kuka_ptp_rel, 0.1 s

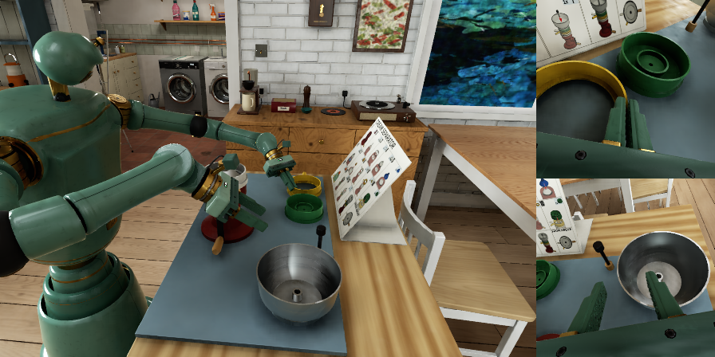R joints 105 51 -88 109 -149 71 39, 654 -209 203, 78 14 -60, 17 -99 -1, 50. L joints 77 41 -69 62 -77 47 -68, 722 227 48, 53 -65 -54, -77 -63 0, 4. Torso joints 239. Base. Camera 720 -783 593, -8 89 -45, 100 9 1

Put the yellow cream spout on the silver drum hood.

L: PTP_REL {A1 -0.06, A2 0.04, A3 0.01, A4 0.06, A5 0.00, A6 -0.04, A7 0.01}
L: GRIP(0.0)
